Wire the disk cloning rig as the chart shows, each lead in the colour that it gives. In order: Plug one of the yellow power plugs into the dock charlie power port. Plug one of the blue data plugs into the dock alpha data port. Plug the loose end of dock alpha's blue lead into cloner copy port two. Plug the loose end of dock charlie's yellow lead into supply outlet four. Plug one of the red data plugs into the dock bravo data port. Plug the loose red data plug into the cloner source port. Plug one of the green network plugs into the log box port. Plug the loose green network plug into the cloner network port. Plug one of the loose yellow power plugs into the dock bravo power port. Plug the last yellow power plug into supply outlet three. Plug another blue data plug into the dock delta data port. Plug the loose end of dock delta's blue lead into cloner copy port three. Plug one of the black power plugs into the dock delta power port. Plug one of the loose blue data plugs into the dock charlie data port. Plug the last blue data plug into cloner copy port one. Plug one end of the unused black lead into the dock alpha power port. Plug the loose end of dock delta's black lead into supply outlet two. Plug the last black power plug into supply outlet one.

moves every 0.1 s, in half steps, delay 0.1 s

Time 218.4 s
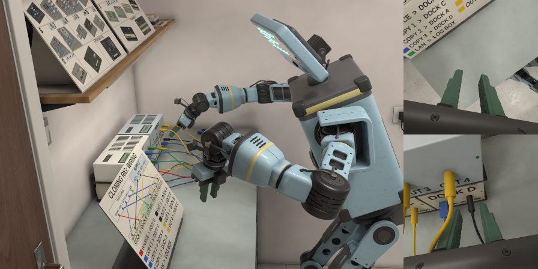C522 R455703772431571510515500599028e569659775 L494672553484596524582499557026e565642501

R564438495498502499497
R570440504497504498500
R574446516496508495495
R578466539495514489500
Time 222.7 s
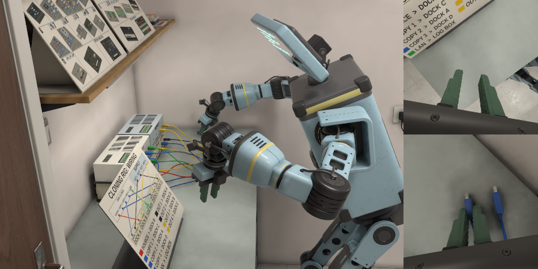C522 R487722809459586530560500580009e584659782 L494672553484596524582499557026e565642501

R507454466500480493500
R512462433499464487500
R517474415497456483500
R519484409497452483500e508482506
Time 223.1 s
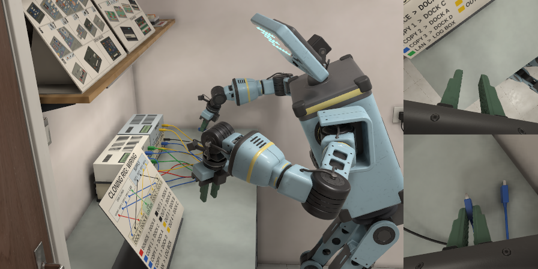C522 R490713797460589521541496591009e588655784 L494672553484596524582499557026e565642501

R517490405497448483500
R518492403496446485500
R519496401496446488500
R520496400495446489500
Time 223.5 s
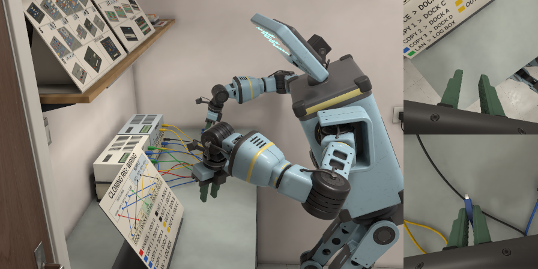C522 R493712777464593505502495600009e589653784 L494672553484596524582499557026e565642501

R520496400493444493500
R519496401493444495500
R519496401492444497500
R520494400492444497500
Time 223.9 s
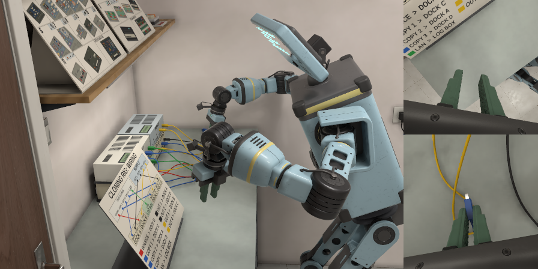C522 R498711755469594488462500592009e588654784 L494672553484596524582499557026e565642501

R519494401493446500500e486502495
R519496401491446503500e480500494
R519496401489446505500
R519498404488448507500
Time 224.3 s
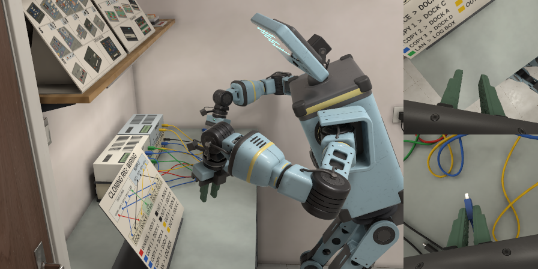C522 R502710734476593471428503570009e584655783 L494672553484596524582499557026e565643501

R519498409489450509500
R518504413489452509500
R517510419489456509500
R515516428489462509500
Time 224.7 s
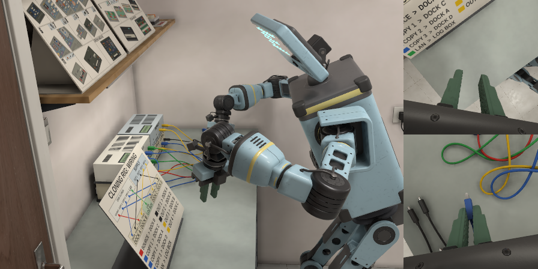C522 R506710715482588457408501540009e579659780 L494672553484596524582499557026e565642501

R512526443492472509500
R508534460494480505500
R505540479496488502500
R502538494
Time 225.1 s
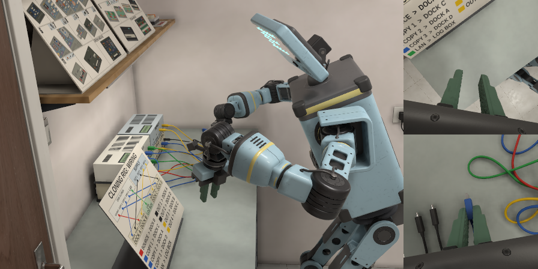C522 R507717706486586450403499524009e577664778 L494672553484596524582499557026e565642501

R500532500e501506498
R499524502
R499512502
hold
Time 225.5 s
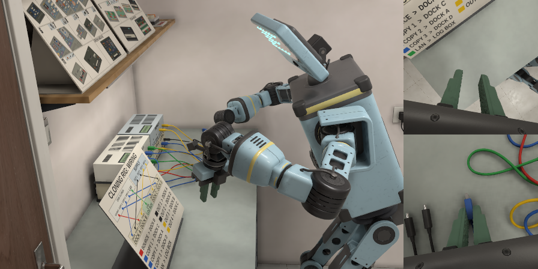C522 R507722706486586450403499524009e577665777 L494672553484596524582499557026e565642501

hold
R500500500500500500517
hold
hold
